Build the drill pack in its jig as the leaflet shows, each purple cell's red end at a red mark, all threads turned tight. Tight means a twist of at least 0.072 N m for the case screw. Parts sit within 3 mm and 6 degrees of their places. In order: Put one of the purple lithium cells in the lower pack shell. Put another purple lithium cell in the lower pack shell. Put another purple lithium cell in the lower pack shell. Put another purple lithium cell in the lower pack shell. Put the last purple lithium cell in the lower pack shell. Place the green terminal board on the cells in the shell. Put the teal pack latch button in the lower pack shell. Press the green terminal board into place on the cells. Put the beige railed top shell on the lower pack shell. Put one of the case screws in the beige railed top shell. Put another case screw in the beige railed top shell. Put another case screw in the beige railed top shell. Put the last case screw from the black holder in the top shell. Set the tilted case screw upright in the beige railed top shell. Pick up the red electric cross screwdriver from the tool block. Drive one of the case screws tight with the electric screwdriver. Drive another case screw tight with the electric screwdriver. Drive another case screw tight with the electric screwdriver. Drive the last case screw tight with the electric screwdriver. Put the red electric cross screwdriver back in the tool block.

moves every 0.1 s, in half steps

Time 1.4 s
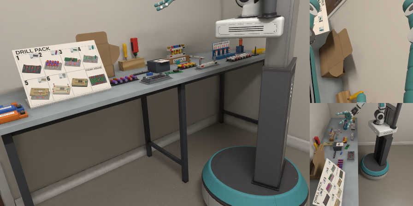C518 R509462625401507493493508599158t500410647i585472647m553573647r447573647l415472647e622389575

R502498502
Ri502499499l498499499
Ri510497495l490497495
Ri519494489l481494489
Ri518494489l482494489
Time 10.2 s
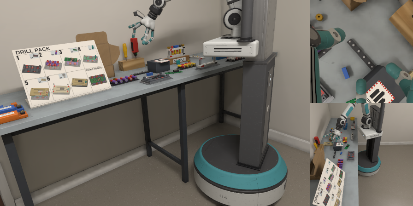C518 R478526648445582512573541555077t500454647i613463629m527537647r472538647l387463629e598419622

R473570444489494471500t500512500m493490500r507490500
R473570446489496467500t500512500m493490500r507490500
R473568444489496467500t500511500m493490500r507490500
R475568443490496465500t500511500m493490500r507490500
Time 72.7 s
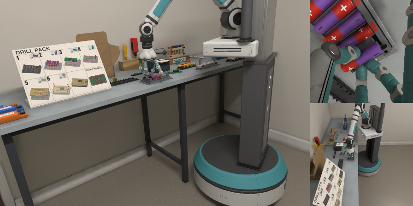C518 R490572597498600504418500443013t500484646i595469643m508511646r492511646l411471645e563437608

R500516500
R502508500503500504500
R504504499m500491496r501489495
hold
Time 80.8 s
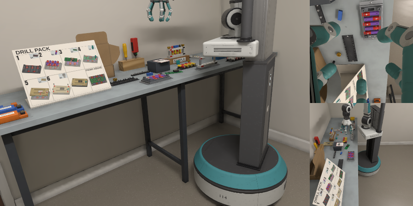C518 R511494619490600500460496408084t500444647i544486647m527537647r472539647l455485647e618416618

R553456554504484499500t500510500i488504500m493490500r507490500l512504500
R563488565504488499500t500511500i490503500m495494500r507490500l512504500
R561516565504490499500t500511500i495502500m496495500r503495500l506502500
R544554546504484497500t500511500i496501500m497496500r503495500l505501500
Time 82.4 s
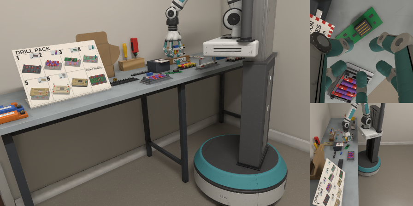C518 R532556643499600500520500402047t500469647i530490646m519526646r482526647l470490646e599419624

R516590512500490500500
R509554509
hold
R504498499500500500500
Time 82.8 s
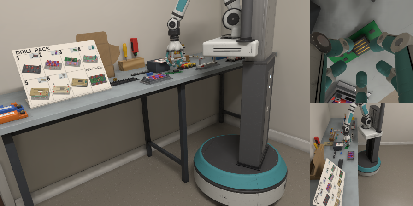C518 R534569645500600500524500403047t500469647i530490646m519526646r482526647l470490646e589422627

hold
R500502500t500501499i499500500m500499500r501499499l501500500
R500526502t500503499i498500500m499498500r502497499l502501500
R503548504t500507497i492502497m495493497r506492496l508503497
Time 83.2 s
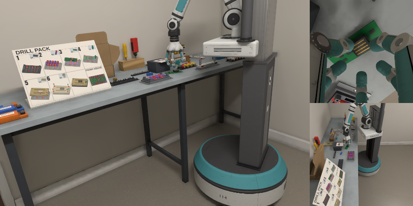C518 R534572645500600500524500403045t500470646i530490646m518525646r482525646l470490646e586423628

R503544504t500500501i499500500m499499500r500499500l501501500
R502528502t500498501
R502512502m502503502l497499502
Rt500499500
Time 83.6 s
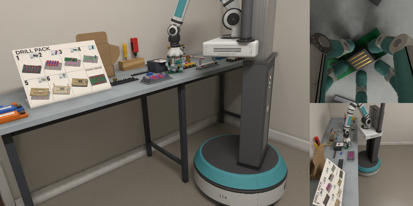C518 R534579645500600500524500403042t500470647i528491646m517523646r483523646l472491646e579426631

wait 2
Rt500504500i498501500m498497500r502498500l504501500
Rt500505500i496501500m497496500r503497500l505502500
Rm497496500l505502500
Rt500505500i496501500m497496500r503496500l505502500
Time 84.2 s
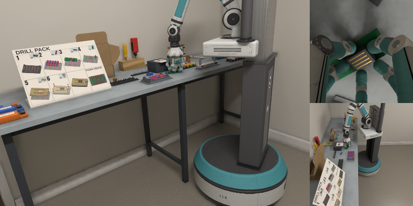C518 R534579645500600500524500403036t500475646i526491646m516521647r485521646l475492647e580426630

Rt500505500i496501500m497496500r502496500l505502500
Rt500505500i501500500m497496500r502496500l501500499
Rt500499500m497495500r503496500
Rt500504498i494502498m497495497r503496498l508502497
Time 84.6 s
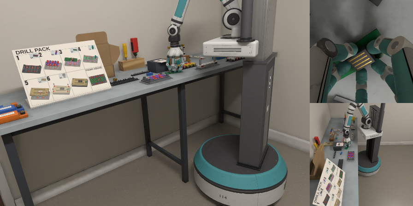C518 R534579645500600500524500403030t500477647i526492647m513519648r487519647l476493647e580426630

Rt500510495i485505494m492489493r507489494l516505493
Rt500517491i478507489m488484487r511484488l523507488
Rt500517491i478507488m488483488r511483488l523507487
Ri478506488m490483488l523506487
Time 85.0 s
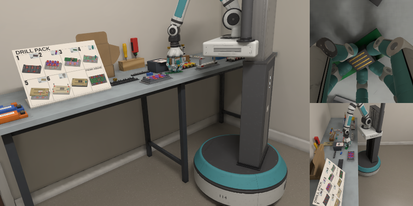C518 R534579645500600500524500403025t500478646i524493646m510517645r490517645l478494646e580426630

Ri478505488m492483489r509484489
Rm492483490r508483490l523505487
hold
R502490500
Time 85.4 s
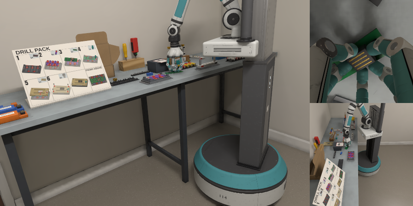C518 R534579645500600500524500403024t500478646i523493646m510516645r490517645l478494646e580426630

R502474500
R498456486503496504500t500517491m493483490r507483490
R488444461504488512500
R480444438505480519500
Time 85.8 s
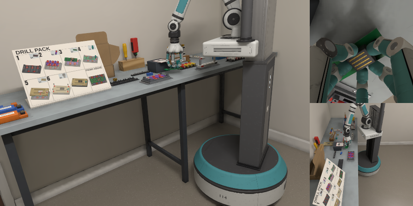C518 R532570641496600501528502404024t500478646i523493646m510516645r490517645l478494646e588422626

R472450426506478525500
R472464417504476526500t500516491i477504487m494483490r506483490l523504487
R481480410501474518500
R489490405497472509500
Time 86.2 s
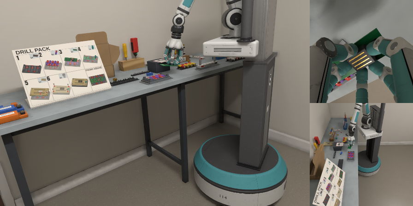C518 R526562623479598502544512411024t500478646i523493646m510516645r490516645l478494646e599418619

R492496402498472502500t500517491m495483491r505483490l523505487
R489500407498476498500
R480502416498478490500
R457508446501488482500
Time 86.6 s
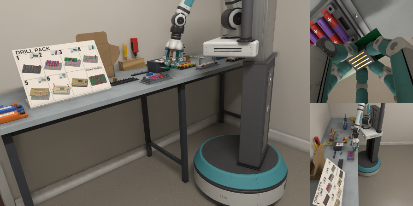C518 R524562602481598498560511421024t500478646i523492646m511516645r489516645l478494646e596419614

R427514487502502477500m496484492r504483491
R410518519502512477500
R408520531501514482500
R431514527500510490500
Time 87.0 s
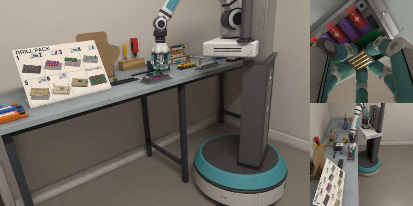C518 R505566603497600501557503418024t500478646i523492646m511516645r489516645l478494646e575428612

R470506515501504496500
hold
Ri476505487m497484492r503483492
hold
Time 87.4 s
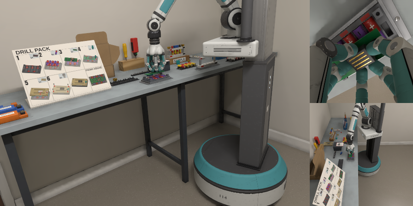C518 R502567604499600502556502417025t500478646i523492646m511516645r489516645l478494646e571430612

R502506500
R502522498498502500500
R502526498t500518490m498484493r502483491l523504487
R502518500
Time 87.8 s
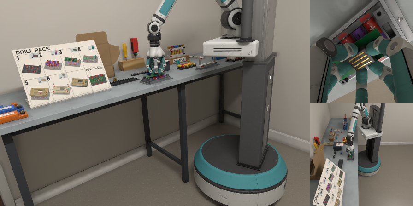C518 R501571604499600501555501416025t500478646i523492646m511516645r489516645l478494646e569432612

R502510502
hold
hold
Rt500514493i481503490m499488495r501487494l518503491
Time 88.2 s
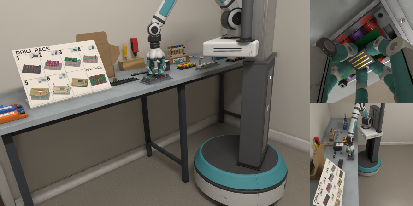C518 R501573604499600501555501416025t500478646i523492646m511516645r489516645l478494646e568432612

R502496500t500505498i493501498m500496499r500496499l506501498
Rt500499500i501500500m500501500r500501500l499500500
R502494502
R502490502t500500499m501500499r499500499
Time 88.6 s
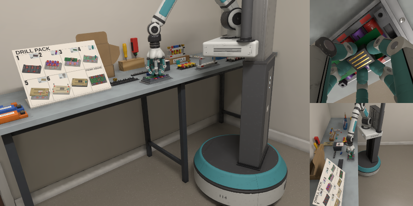C518 R501572604499600501555501416028t500476647i525492647m511518646r489518646l477493647e568432612

R502486500t500500499i500500499m501500499r499500499l500500499
R502472500t500498500i502499500m503502500r497502500l498499500
R504460501t500495500i505498500m505505501r495504501l496498500
R504470501t500495500i505498500m505506501r495505501l496498500
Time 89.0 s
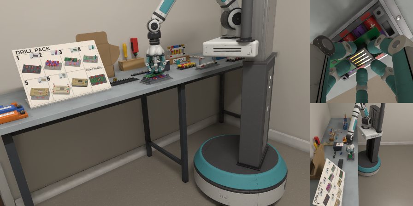C518 R501567604499600501555501416033t500474647i527491646m514519646r487520645l475493647e572430612

Rt500497500i503499500m503504501
R502498500500500498500i499500500r498502501l499499500
Ri498501500
hold
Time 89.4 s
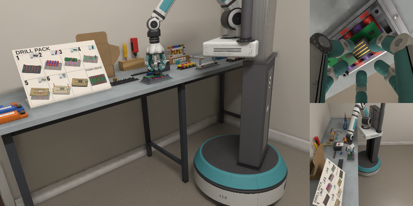C518 R501566604500600501555501416042t500471647i529491646m517523647r483523647l472491647e572430612

R502496502
R502478500
R503462504
R514462524
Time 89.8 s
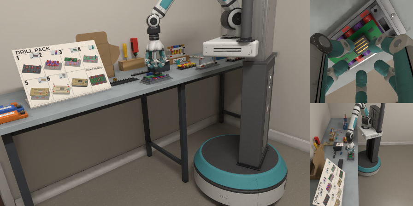C518 R502560605500600501555501416042t500471647i528491646m517523647r483523647l472491647e575428613

R524474547
R528486562
R528496562
R519500540
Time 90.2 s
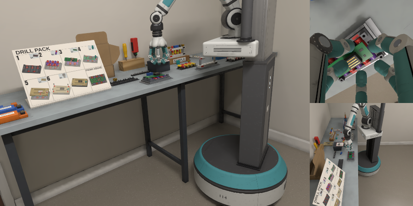C518 R507558618500600500555500416042t500471647i528491646m517523647r483523647l472491647e580425617

hold
R502498500
hold
Rm501501500l499500500
Rt500491503i512496504m506507503r495507503l488496504
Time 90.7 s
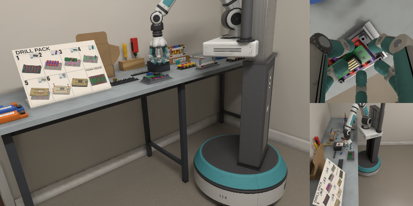C518 R507558618500600501555501416042t500471647i528491646m517523647r483523647l472491647e581425618

Rt500473506i539487505m517523506r483523506l462488505
Rt500453503i564479496m528539503r472539503l440480498
Rt500453498i564479486m530542497r470542497l433478484
Rt500464494i545485483m522531494r478531494l453485483
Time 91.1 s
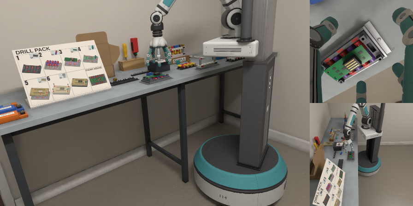C518 R507558618500600501555501416124t500429652i583473648m541556652r459556652l419474649e581425618

Rt500481495l475492486
Ri513496491l487496491
Ri509497493l490497492
Ri508498494
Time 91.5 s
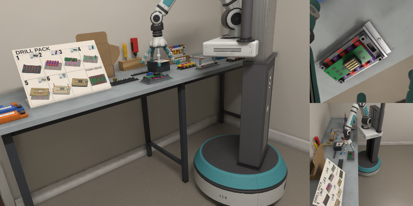C518 R507558618500600501555501416158t500410647i608465634m552573647r447573647l391465633e581425618

Rt500505500i505498495m499499500r501499500
R505498507500504502500t500509500m497496500r503496500
R508496515500508502500t500511500m495493500r505493500
R511494518498512502500t500510500m494491500r506492500
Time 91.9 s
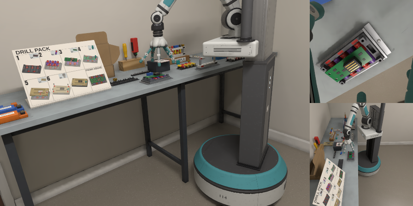C518 R507558619499600501552501415152t500418647i609464632m550569647r450569647l388464630e581424618

R511494520499514504500t500508500m494491500r506491500
R512494524501516508500t500506500m494491500r506491500
R517496528502520512500t500504500i504499496m494491500r506491500
R517494530500522514500t500504500m493491500r506491500
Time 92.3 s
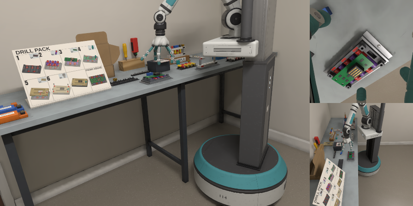C518 R510557625494600501541504409128t500427647i609464633m542558647r458558647l387464630e586423620

R517494530499522516500t500506500m493491500r506491500
R517494530499522518500t500507500m493491500r506491500
R517494530501524520500t500508500m493491500r507491500
R517494530502526522500t500508500m493491500r507491500
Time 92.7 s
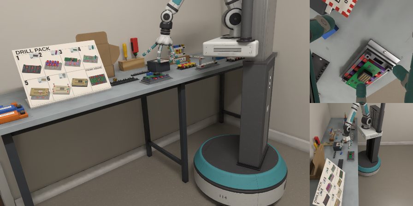C518 R512556632480598503523507403106t500435647i609465633m534547647r465548647l387464630e593420621

R517496530500526524500t500508500m493490500r507491500
R517496530498526525500t500508500m493490500r507491500
R517494530498526523500t500508500m493490500r507490500
R517494530497526519500t500509500m493490500r507490500
